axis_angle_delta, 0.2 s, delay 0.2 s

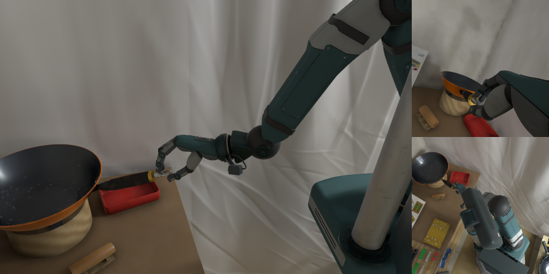R 172 541 1009, -5 64 -77, 46 69 55, 17, tips 15 31 124, 24 63 125, 6 64 125. Base. Camera -425 505 1468, 85 -8 -52, -9 -100 1

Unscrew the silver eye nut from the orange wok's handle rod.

position: -0.1 0.0 0.2; rotation: -0.19 -0.93 0.31 23.6; gripper: 0.9; thumb: 0.0 0.3 0.0; index: 0.0 -0.3 0.0; middle: 0.0 -0.3 0.0
base: 0.0 0.0 0.0
